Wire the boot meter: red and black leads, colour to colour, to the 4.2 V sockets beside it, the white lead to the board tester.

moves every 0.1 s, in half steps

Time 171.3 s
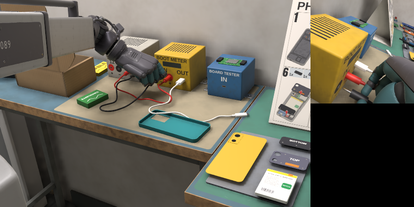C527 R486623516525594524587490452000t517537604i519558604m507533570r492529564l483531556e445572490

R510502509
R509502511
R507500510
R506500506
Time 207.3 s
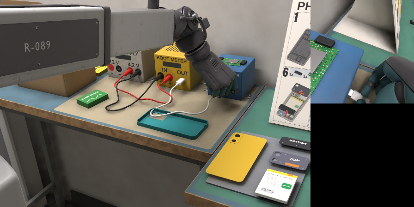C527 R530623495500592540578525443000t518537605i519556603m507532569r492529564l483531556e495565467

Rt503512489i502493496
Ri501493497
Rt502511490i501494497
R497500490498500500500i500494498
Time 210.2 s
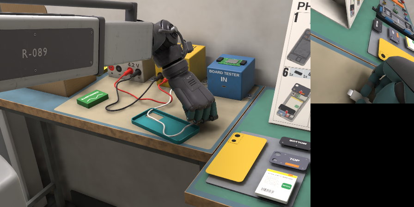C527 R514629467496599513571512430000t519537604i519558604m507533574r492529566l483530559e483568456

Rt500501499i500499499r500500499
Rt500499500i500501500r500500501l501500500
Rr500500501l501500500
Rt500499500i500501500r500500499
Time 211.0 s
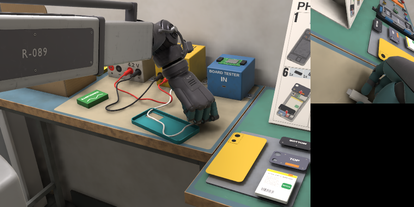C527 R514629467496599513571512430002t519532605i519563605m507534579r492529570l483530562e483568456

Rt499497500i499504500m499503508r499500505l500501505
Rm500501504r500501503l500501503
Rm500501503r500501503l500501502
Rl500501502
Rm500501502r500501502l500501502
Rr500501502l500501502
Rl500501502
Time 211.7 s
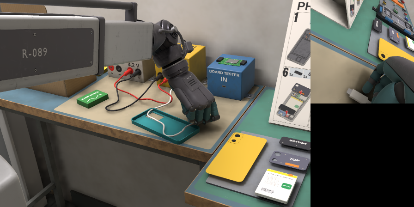C527 R514629467496599513571512430006t518530604i518566605m507536586r492531577l482532568e483568456

Rl500501503
Rt500501500i500499500
R504504500494504494500t500503499i500497499
R506510500489506487500t500501500i500499500
R504512500491506489500t500503499i500497499
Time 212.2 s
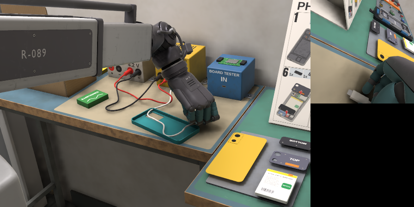C527 R514629467499599511570508429004t518531604i518564605m507536586r492531578l482533570e482570458

R502508500t499500500i500499500
R500504500498500500500t499500500i500500499
Rt500499500i500501500
hold
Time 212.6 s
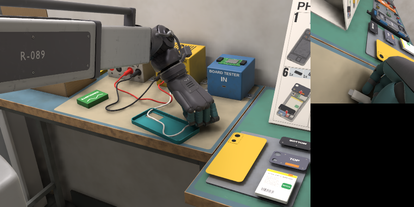C527 R514631467503600507569503427003t517532604i518564604m507536587r492531578l482533570e481572459

Ri500501501
Rt500501500i500500501
Rt500504500i500497500
Rt500505500i500496500
Ri500496500
Ri501496499
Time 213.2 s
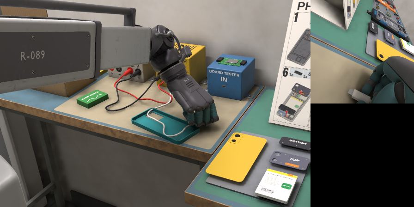C527 R514631467503600507569503427000t517535604i518561604m507536587r492531578l482533570e481572459

Rt500499499i500499499
Rt501501498i501497498m500499498r500500497l501499499
Rt501505497i501494497m500498496r500499496l501499496
Rm500498496r500499496l502499496
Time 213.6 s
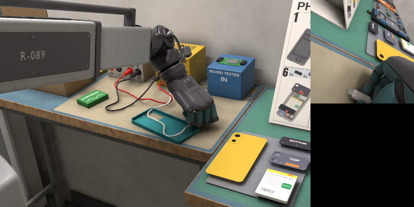C527 R514631467503600507569503427000t518535603i519560603m507536586r492531577l482532569e481572459

R502500500t500507497i501493497m500498496r500499496l502499496
Rm500498496r500499496l502500496
Rm500498496r500499496l501499496
Rm500499496r500499496l501499496
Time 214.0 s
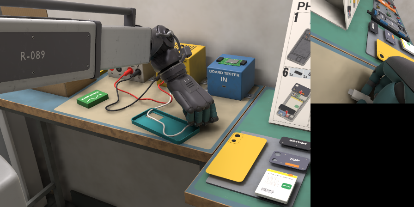C527 R514631467503600507569503427000t518536603i519559604m507533581r492530573l484531564e481572459

R502500500t501507497i502493496m500499496r500499496l500499496
R502496500t501509496i502491495m500499496r500499496
R502490500m500499496r500499496
R502476500496500506500t501510495i501490495m500499496r500499496l500501498
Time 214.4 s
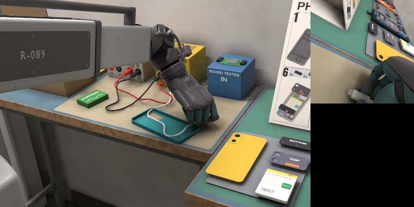C527 R514630467503600507569503427000t518536604i520558604m507532575r492528568l483530559e481571459

R500462500489500511500m500500497r500500496
R492458492489500511500
R481462479i502491494m500501498
R475484473
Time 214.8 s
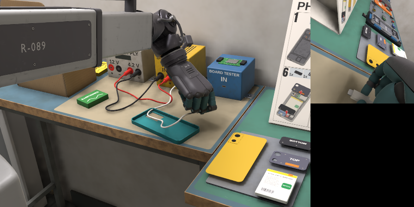C527 R512622465496600502568504427000t517536604i519558604m507532572r492528565l483531557e482564460

R477508475m500501498r500501498
R489524487
R502530500
R513524513
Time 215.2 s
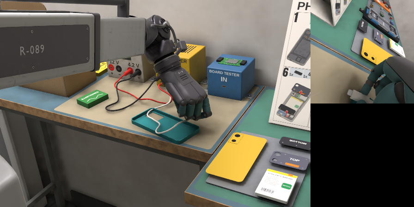C527 R509625461496600501568504427000t517536604i520558604m507533570r492529564l483531557e479566457

R519516519
R515508515
R508504506
hold
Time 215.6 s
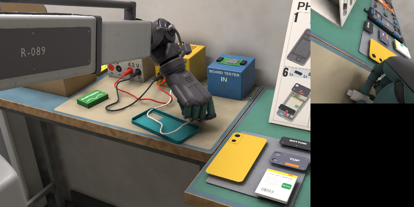C527 R512627464496600501568504427000t517536604i520558604m507533570r492529564l483531557e482569460

hold
R500506498500502498500
R498512498500502494500
R500512500500502496500
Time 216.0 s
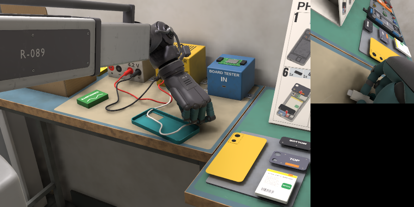C527 R512629464499600502568502427000t517536604i520558604m507533570r492529564l483531557e481570459

R500508500t502510494
hold
hold
hold
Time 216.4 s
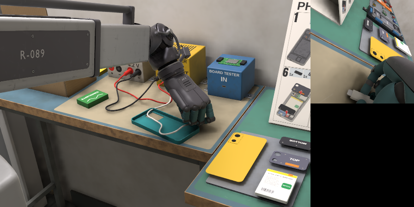C527 R512630464499600502567502426000t518537604i520558604m507533570r492529564l483531557e481571460

R502502500t501505497i500495497
Rt499500500i500499500r500500501
Rt500499500i500501500r500500501
Rr500500499
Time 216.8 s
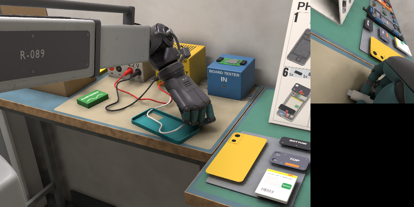C527 R512630464499600502567502426000t518536604i520560604m507533570r493529565l483531557e481571460

Rt500499500r500500499
R502500500t500498500i500501500
Rt500495500i500504500
Rt500495500
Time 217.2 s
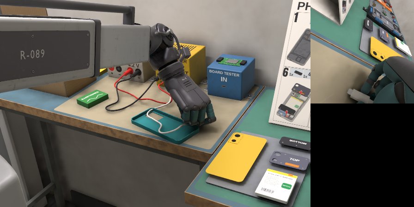C527 R512630464499600502567502426000t518532604i520563604m507533570r493529565l483531557e481571460

Rt500497500i500503501m500500504r500500502l500500502
Rt499500500i499501501m500501510r499501507l500500506
Rt500501500m500501511r499501505l500499507
Rt500501500i499500500m500502510l500501508
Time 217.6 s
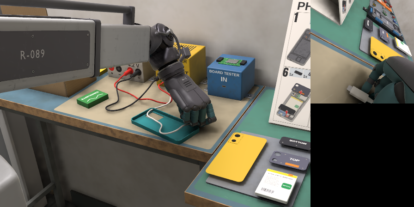C527 R512630464499600502567502426003t517531604i519564605m507533580r492530571l483530563e481571460

Ri499500500m499503507r500501503l500501504
Rm499502505r500501503l500501503
Rm500502503r500501503l500501502
R502502500498504498500m500501502r499501503l500501502
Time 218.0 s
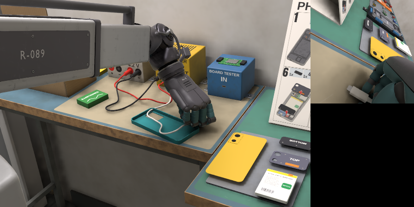C527 R512630464499600502567502426004t518531604i518564605m506536586r492531574l482531566e481571460

R502504498496512496500r499501503l500501502
R504504498496516494500l500501502
R504504498496518494500r500500502l500501502
R504504500496514496500
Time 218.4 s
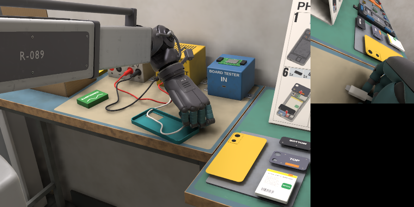C527 R512631463503600499558497419004t518531604i518564605m506536586r491532578l482533568e481573463

hold
R502502500l500500502
hold
Rl500500501
R502502500500502500500t500503500i500496499l500500501
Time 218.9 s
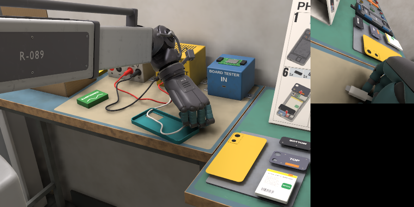C527 R512631463504600498557496418004t518531604i518564605m506536586r491531578l482533570e482573464

R502502500500508500500t500505500i500495499
R502502500500508500500
Ri501495499
Rt500499500i500499500
